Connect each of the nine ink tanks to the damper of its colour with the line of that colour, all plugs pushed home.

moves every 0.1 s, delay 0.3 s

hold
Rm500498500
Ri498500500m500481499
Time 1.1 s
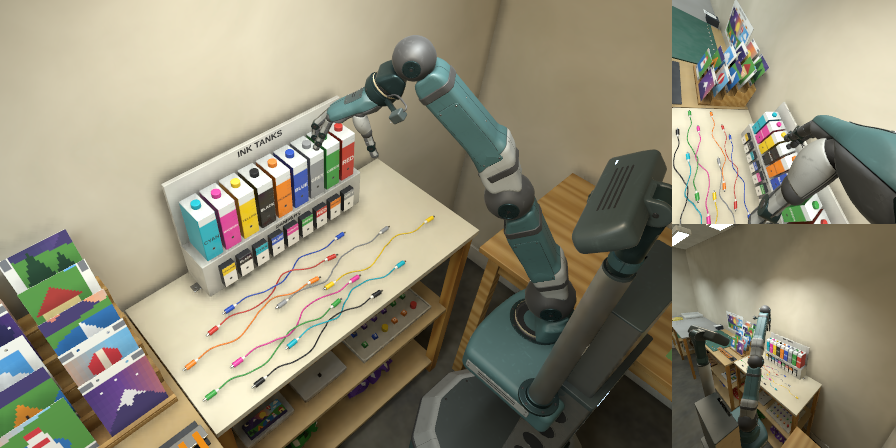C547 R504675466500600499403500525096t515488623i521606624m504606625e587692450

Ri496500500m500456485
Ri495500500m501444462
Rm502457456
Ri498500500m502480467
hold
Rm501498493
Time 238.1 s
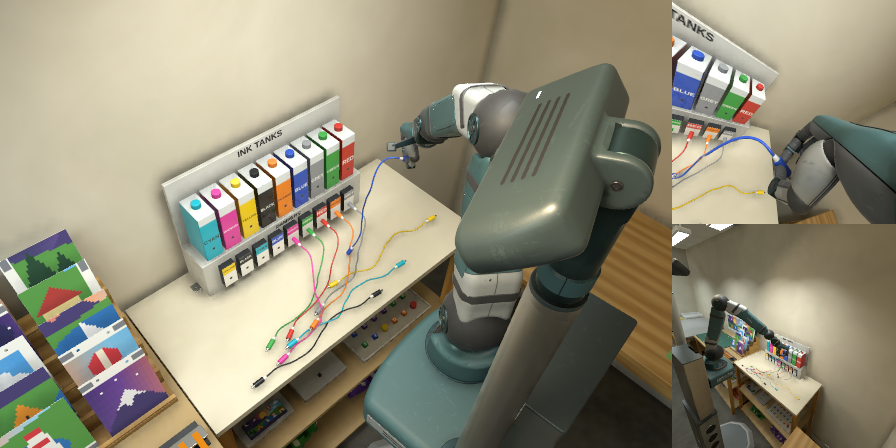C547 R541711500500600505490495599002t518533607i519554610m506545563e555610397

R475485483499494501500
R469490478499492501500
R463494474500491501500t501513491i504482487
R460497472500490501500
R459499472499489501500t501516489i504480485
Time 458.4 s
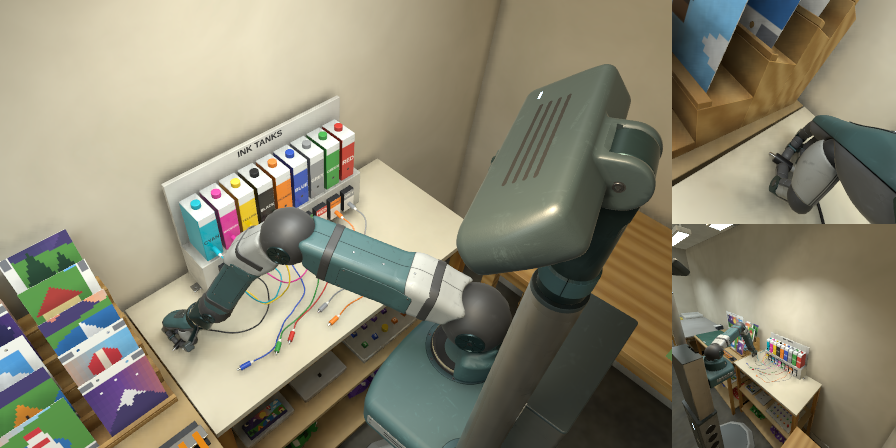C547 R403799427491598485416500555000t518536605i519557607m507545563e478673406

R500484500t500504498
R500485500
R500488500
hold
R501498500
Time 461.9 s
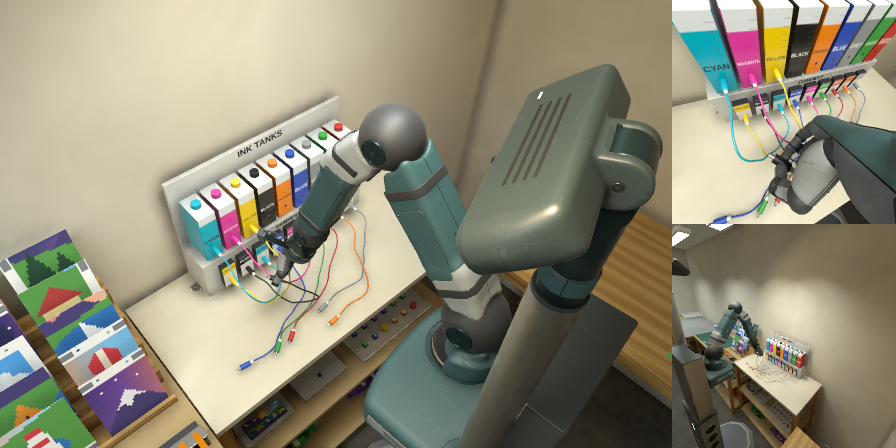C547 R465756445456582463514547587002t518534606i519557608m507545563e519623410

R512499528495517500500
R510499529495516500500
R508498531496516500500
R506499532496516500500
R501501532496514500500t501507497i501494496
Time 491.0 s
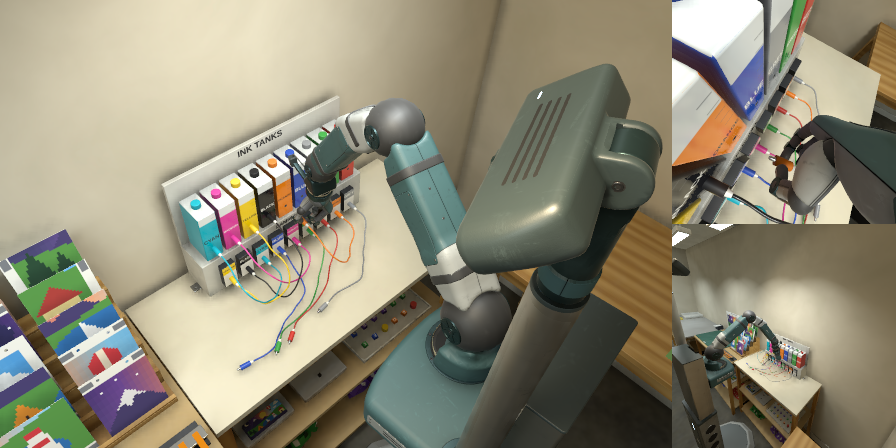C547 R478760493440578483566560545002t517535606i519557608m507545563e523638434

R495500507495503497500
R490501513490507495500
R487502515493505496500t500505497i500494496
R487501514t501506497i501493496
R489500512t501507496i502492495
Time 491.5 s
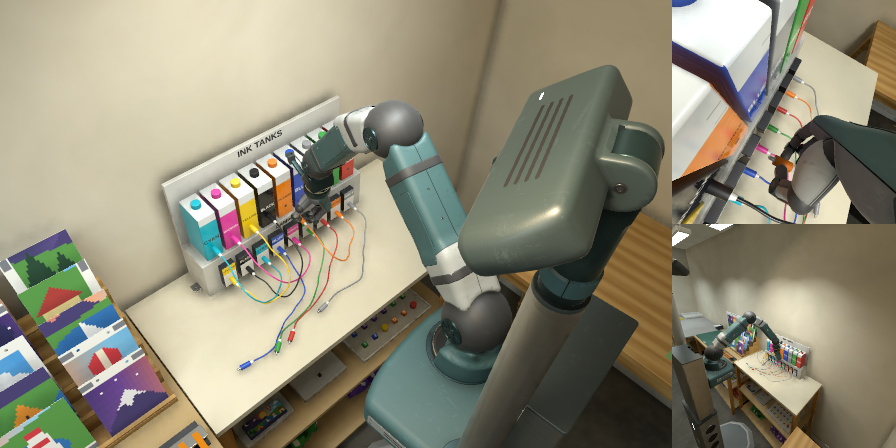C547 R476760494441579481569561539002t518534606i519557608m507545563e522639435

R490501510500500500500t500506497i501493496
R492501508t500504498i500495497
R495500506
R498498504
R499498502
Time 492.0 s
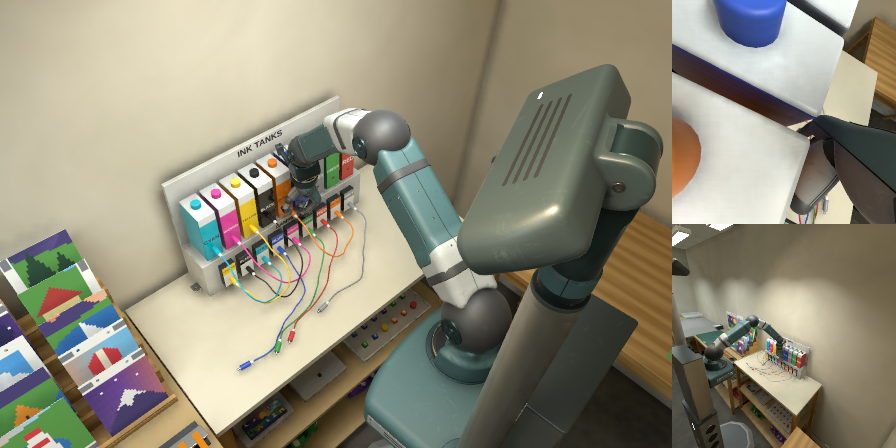C547 R470761501443579479571561535002t518534606i519557607m507545563e518647439

R499497501
R499496501i501494497
R499496501t500506497i501493497
R499496501t501507496i502492496
Rt501508495i502491495
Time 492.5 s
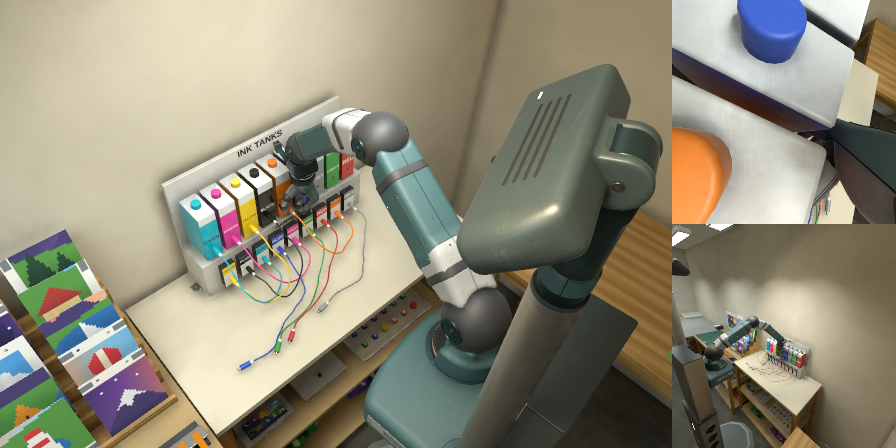C547 R469760503443579479571561535002t517534606i518557607m507545563e518648440

Rt501510495i502490494
Rt501511494i502489493
hold
Rt501512494i502487493
Rt502515492i503485491
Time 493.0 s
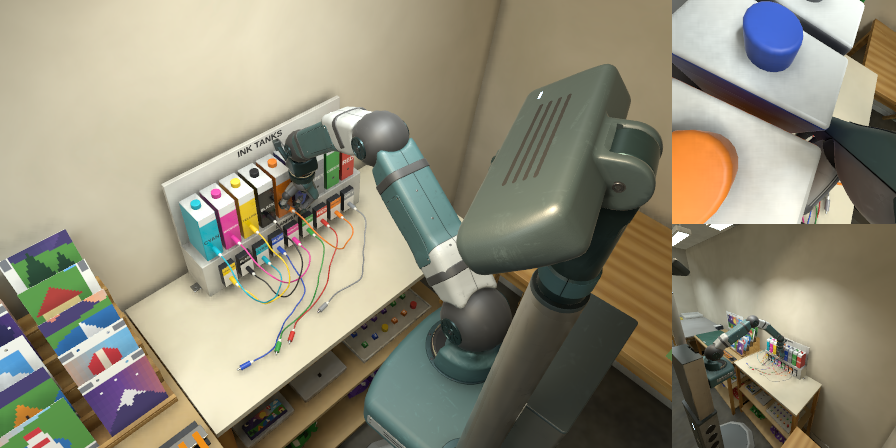C547 R469759503443579479571561535001t517535606i519556607m507545563e518648440

Rt503522486i504478485m500500501
R499501501t504525483i504476482
R499502500t504526482i505476481
R498503501t504525483i505477482m500500499
R499502502503501502500
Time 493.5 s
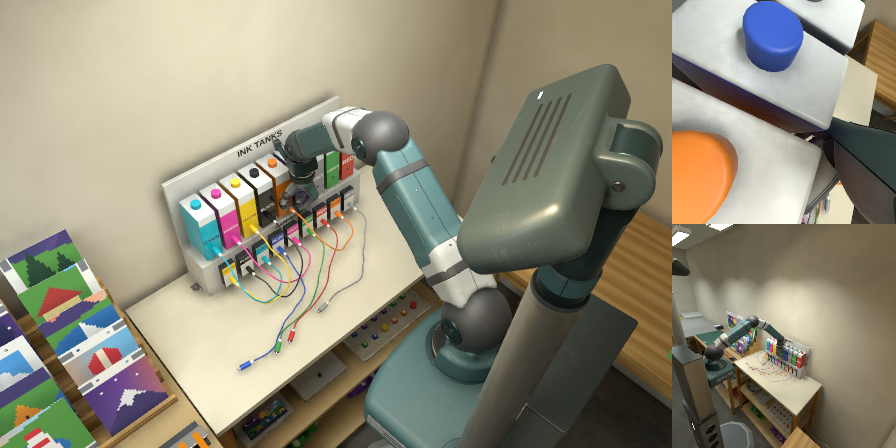C547 R469759503443579479571561535000t517535606i519556608m507545563e518648440

R499502503507502505500t505526482i506476481
R497501503508502506500
R496500503508502505500
R496500504508501505500
R496499504507501505500
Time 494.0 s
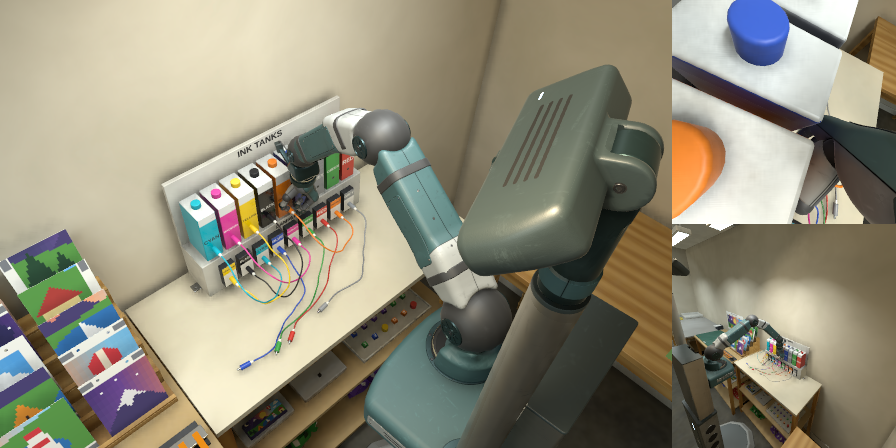C547 R468760503439578486569561538000t517535606i519556608m507545562e518647439

R497498504505501503500
R497498504
hold
hold
R498499502500500500500t502514492i503486491
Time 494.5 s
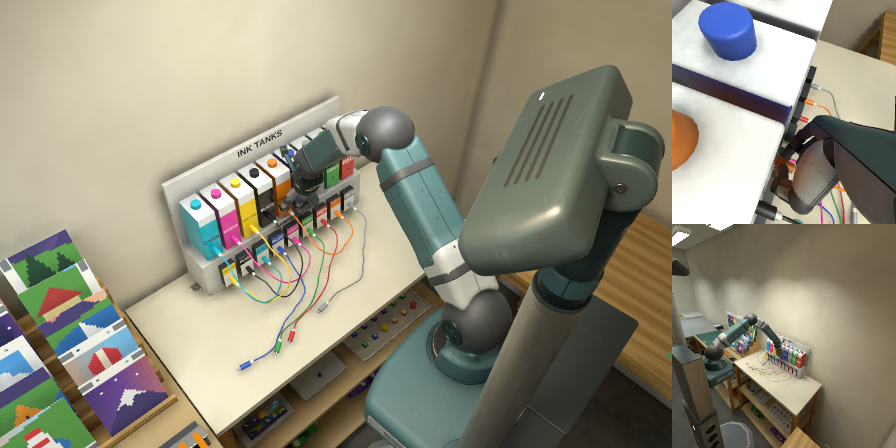C547 R468760504433574495566562543000t516536606i519556608m507545562e519643437

R500501501t500499500i500499500
R500501500t500498500i500502500
R500501499t500496500i499504500
R504501496502497500500t500495501i499505499m500499503
R509502492504495500500t501495501i499505499m500499507
R512501489505495501500t501499500m500498507
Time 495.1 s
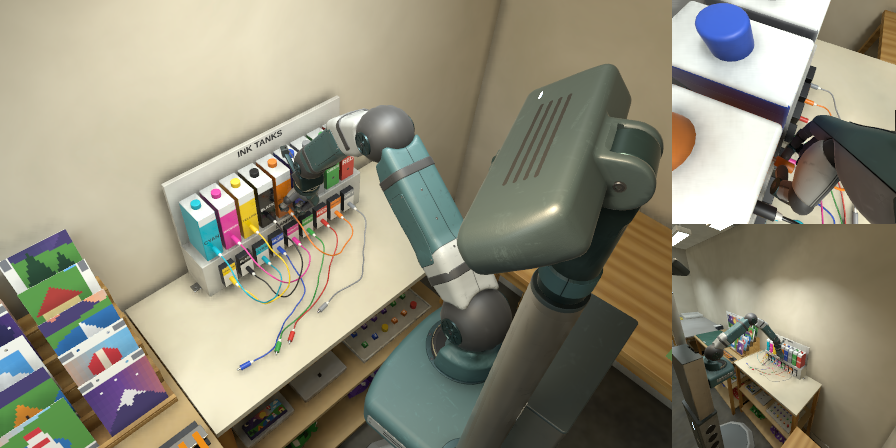C547 R468760504433574496566562543003t516534606i518558609m507545562e519643437

R511500490505495501500i500501500m499499507
R507501494t501502499i500499500m499500505
Rm500501504
R500500500500499500500m500500502
Rm500500502
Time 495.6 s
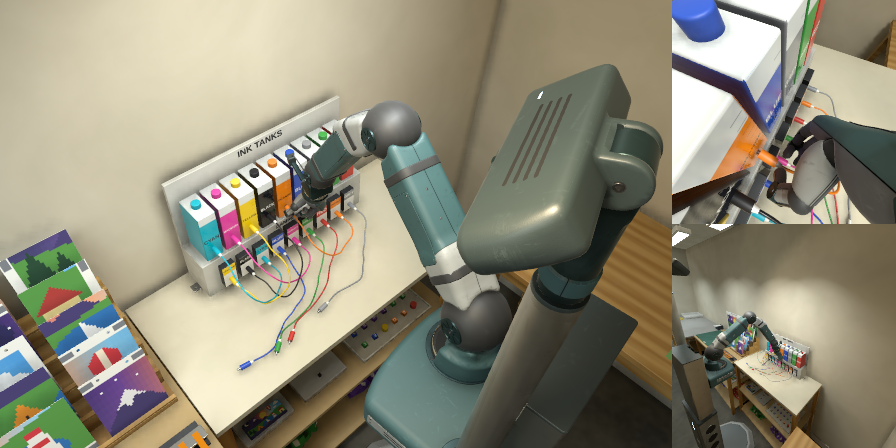C547 R472761499432573496561559552008t517530606i518563608m506543571e521639435

R500500500500500500500m500500501
R500500500t500504500i501495500
hold
Rt500504500
Ri500495500
Rt500502500i500495500
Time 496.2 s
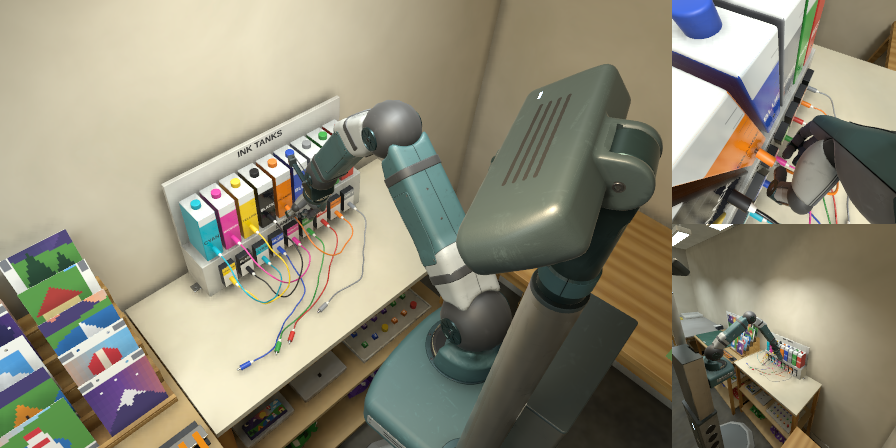C547 R472761499432574495561559553006t518532606i518562608m506543574e522639435

Ri500495500
Rt500497500
Rt500501499i500498499m500500499
Rt501504498i501495497m500500497
Rt500504501i500498500m500501500
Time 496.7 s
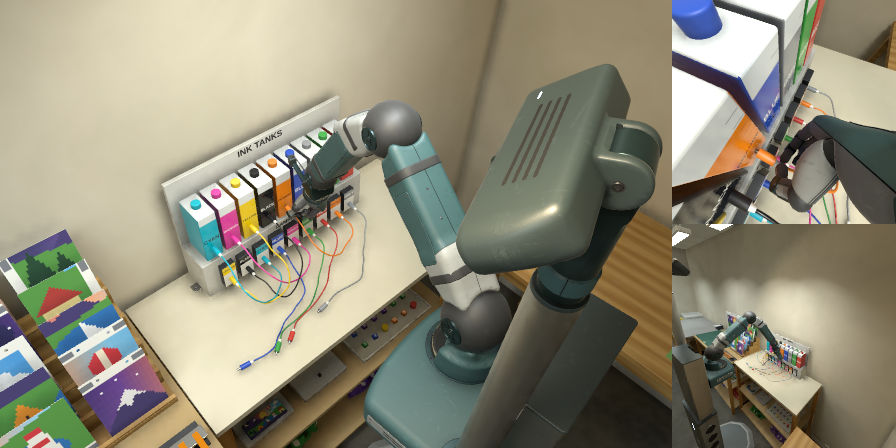C547 R472761499432574495561559553000t518536606i519554608m506543574e522639435

Rt500499500i500500501
Rt500502498i500497498m500500501
Rt501505496i502494495m500500497
Rt501509496i502491495
Rm500500497
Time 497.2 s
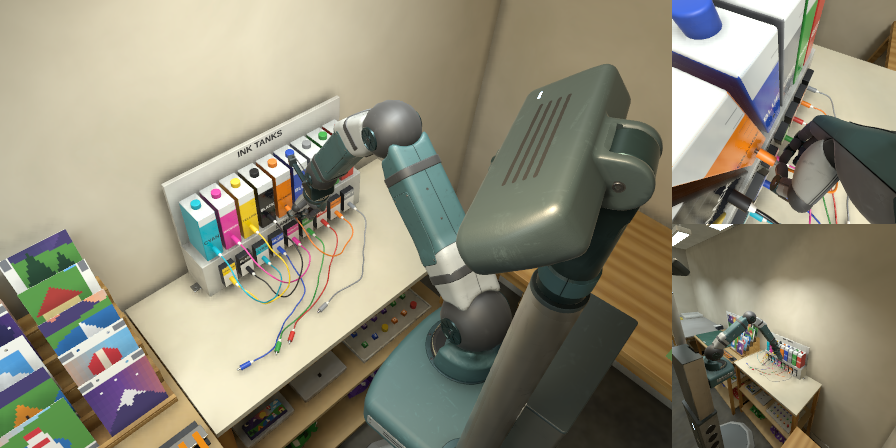C547 R473761499432574495561559553000t518537607i519553608m507544573e522639435

Rt501510495i502489494m500500497
R499498500t502515492i503486490m500500497
R498497501t502515491m500500497
R497497503t502516491i503485489m500500497
R495498505m500500497
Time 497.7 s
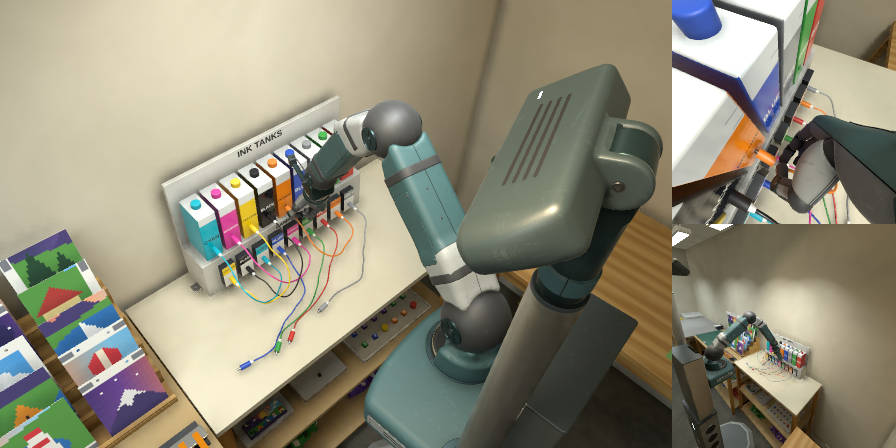C547 R473761499432574495561559553000t517537606i519552608m507544570e522639435

R494499506t502514492m500500497
R494499507
R492499509m500501498
R491499510
R489498512
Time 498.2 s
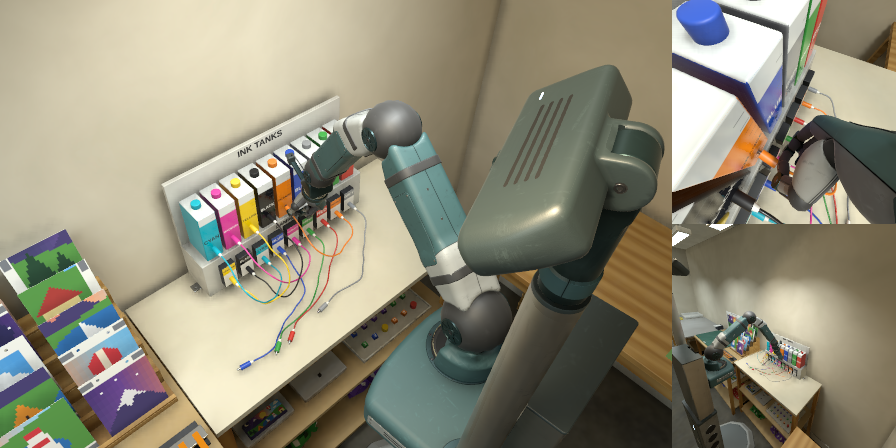C547 R472760500433574495561559552000t518540605i520549607m507544565e522639435

R488499513
R488500513
hold
hold
hold
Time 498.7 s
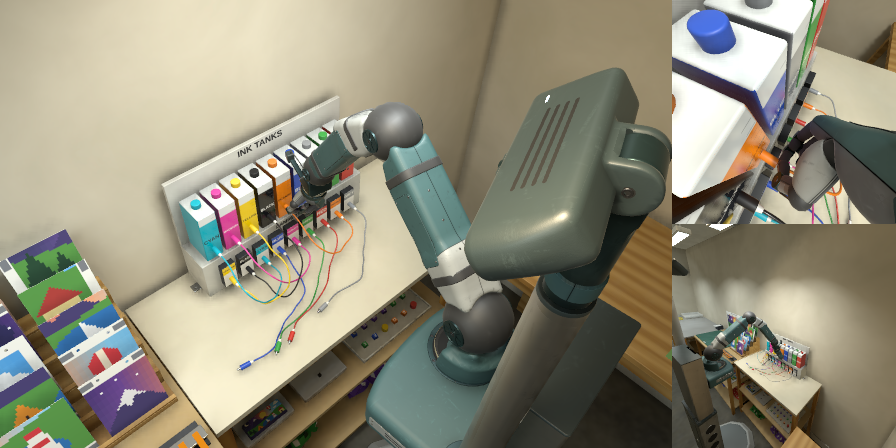C547 R471759501432574495561560552000t518540604i520550606m507545563e521640435

hold
R493504505
R497507500
R499507498
R499507497
R499506497
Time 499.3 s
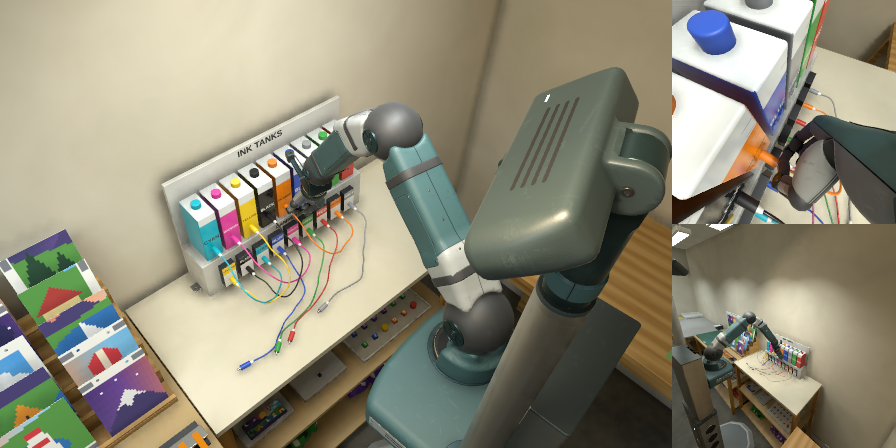C547 R471759501432573496561559553000t518541604i520550606m507545563e521640435

hold
hold
Rt502513493i502487492
Rt501508496i501493495m500500502
Rt500499500i499504499m500499507
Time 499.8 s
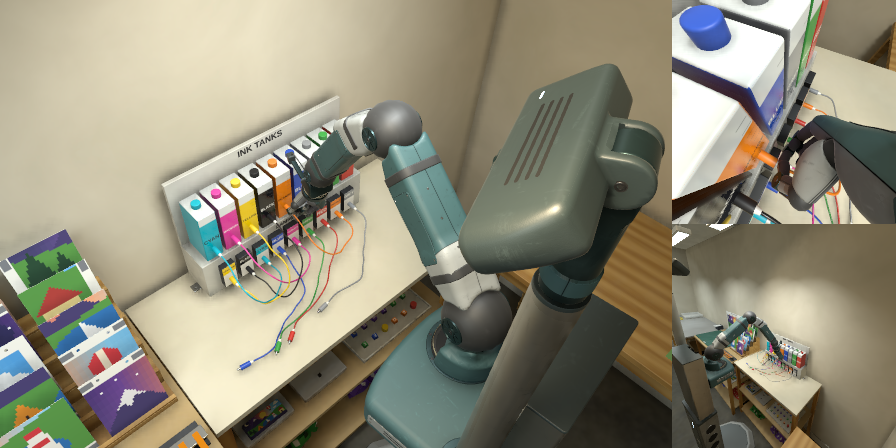C547 R472760501432573496561559553000t518541604i520550606m507545563e521639435

Rt500491503i498512501m500500508
R498504498i498512502
Rt500490504m499501504
Rt499490505
Rt500491504
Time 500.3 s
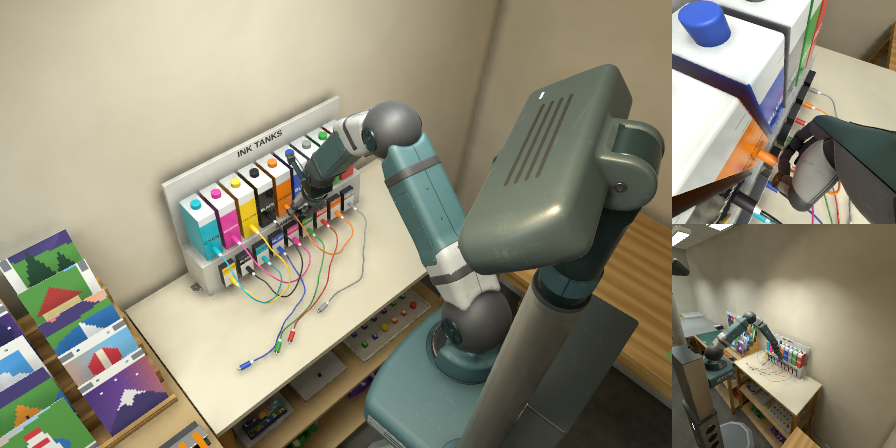C547 R471760500432573496561559553000t518541603i519554606m507544569e521640435

Rt500498500m500499501
Rt500501499
Rm500499501
R502499500t500502500m500499501
R503498500t500501500m500500501
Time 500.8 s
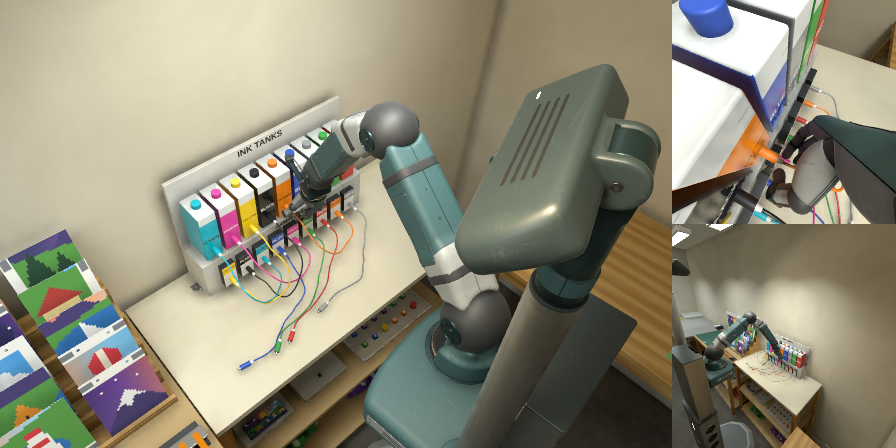C547 R471761500432573495561559553010t518529607i518562608m506545573e521640435

hold
R501499500
hold
hold
Rt500504500i500495500
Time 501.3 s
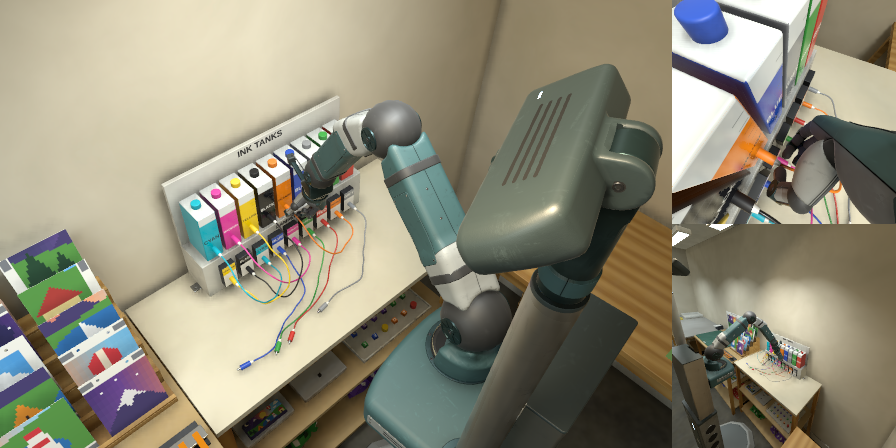C547 R472760500432574495561559553007t518531607i518562608m506544574e522639435

hold
Rt500504500i500495500
Ri501495500
Rt500502500i501495500
Ri501495500
Rt500497500i500495500
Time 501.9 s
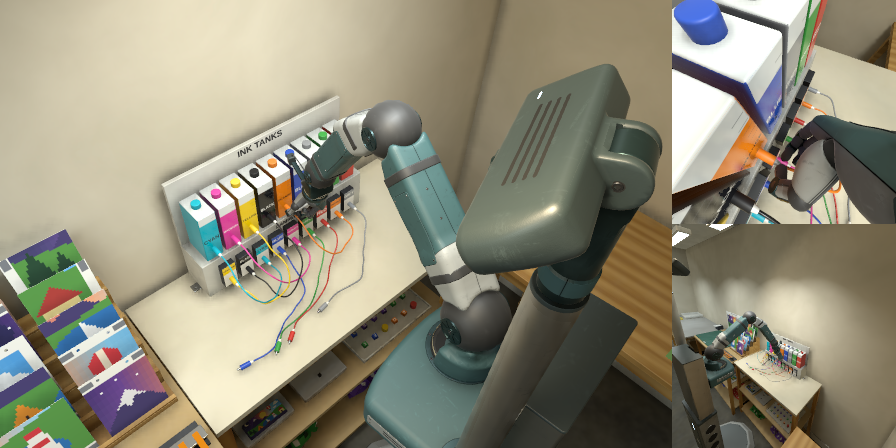C547 R472760500432574495561559553001t518535607i518558608m506544574e522639435

Ri500495499
Ri500498499
Rt500504499i500497498m500500499
Rt501505498i501497498m500500497
Rt500505498
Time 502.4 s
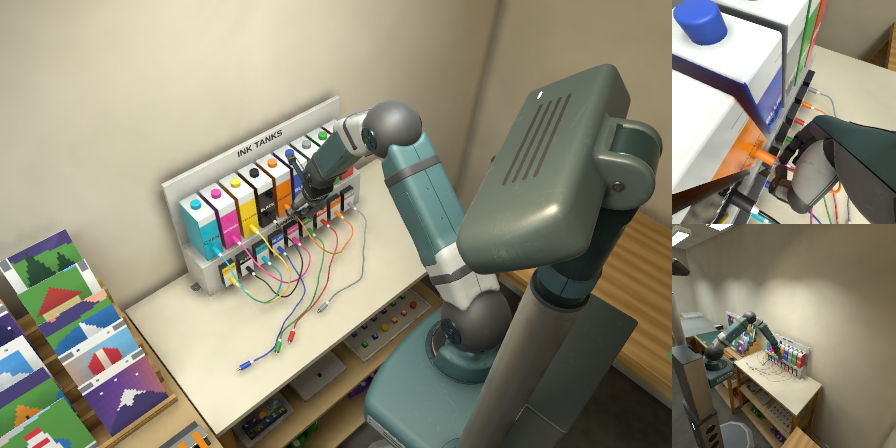C547 R472760500432574495561559553000t518534607i519552608m506544574e522639435

Rm500500497
R500500500t500505498i500496498m500500497
Rt500506497i500495497m500500497
Ri501494497m500500497
R500499500t501507497
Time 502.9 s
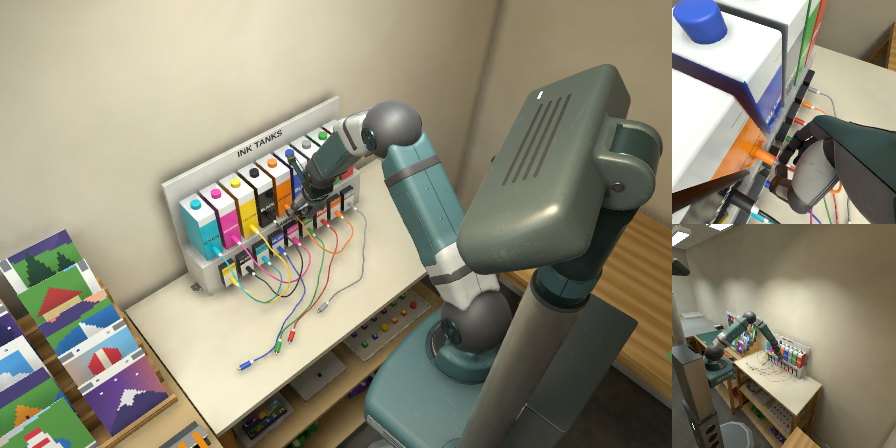C547 R472760500432574495561559553000t518536606i520551608m506544571e522639435

R499499501t501508496i502493496
R497499503
R496499505t501509495i500492494
R494497507t501509496
R493497508
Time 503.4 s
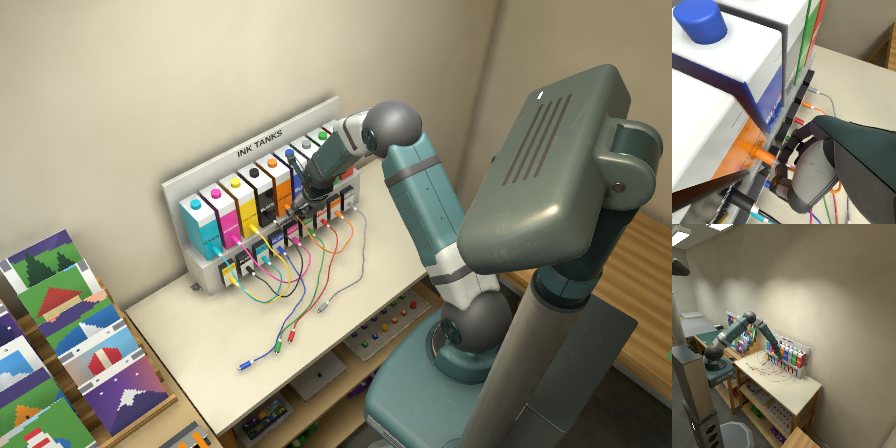C547 R472760500433574495561559553000t518536606i523551609m506544567e522639435

R493498508t503509497i499490494m500500499
R492498509
R491498510t504510496i501489492
R490498511
R490498511
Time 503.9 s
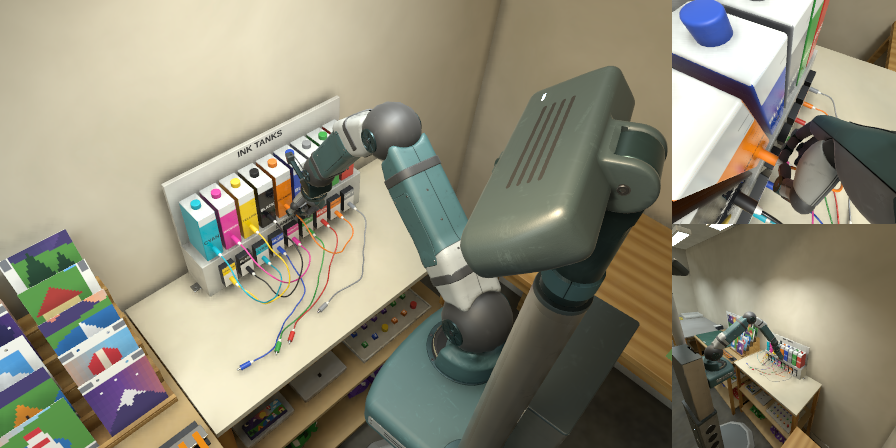C547 R471760501433574495561559552000t514538605i520551608m506544567e521640435

Rt506511496i503487492m500501499
hold
Rt506512495i503486491m500501498
R491498510
R496499505t506506497i502493494m500499501
R501500500t505496501i500505498m500499505
R501500500t503489503i498514500m500498508
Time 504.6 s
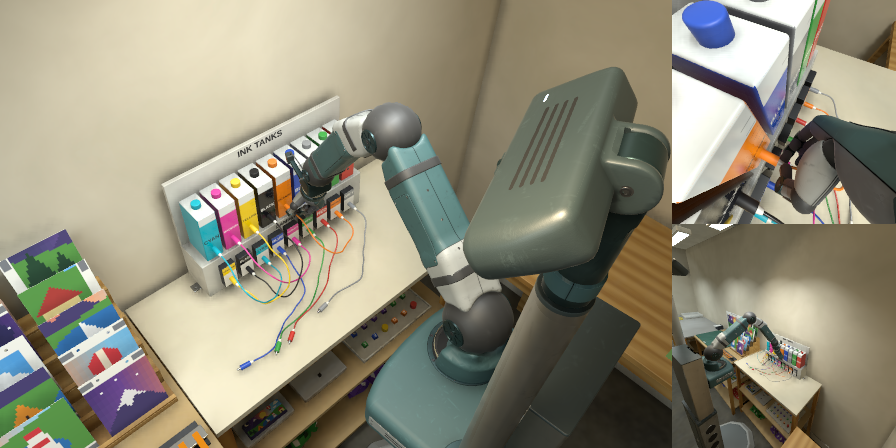C547 R471760501432574495561560552000t513539604i519552608m506545565e521641435

Rt503487504i497515500m500499507
R501500500t501489503i497512501m500500505
R502498499t501496500i499504500
R505491498
R509483497
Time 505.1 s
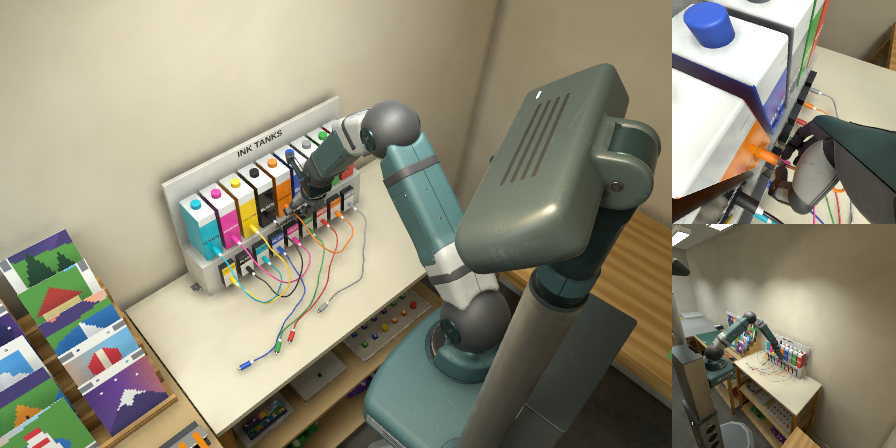C547 R471760501432573496561559553008t517531607i518563608m506543572e521639435

R510478490502497500500
R507476481504493500500
R502482473505490499500
R497489468506487499500
R492496466506485499500
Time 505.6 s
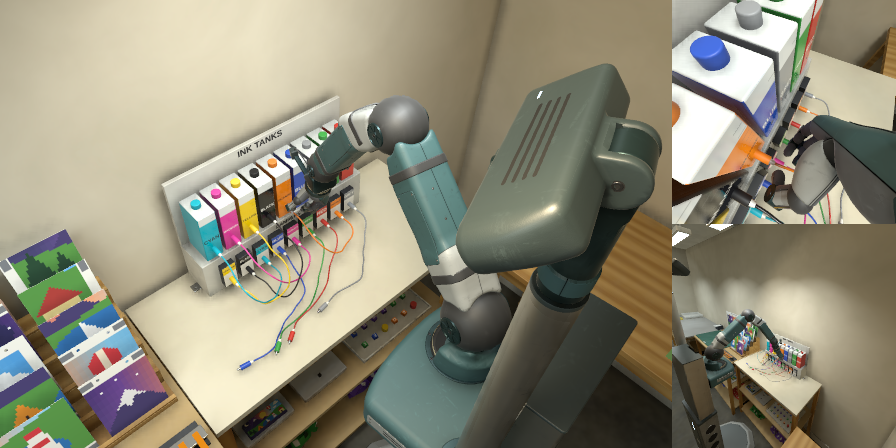C547 R474754499433574495560558555014t518527607i517567608m506543574e525634431

R490501466506484499500
R489504466507484499500
R488506465507484499500
R488508465507484499500
R487510466507484499500
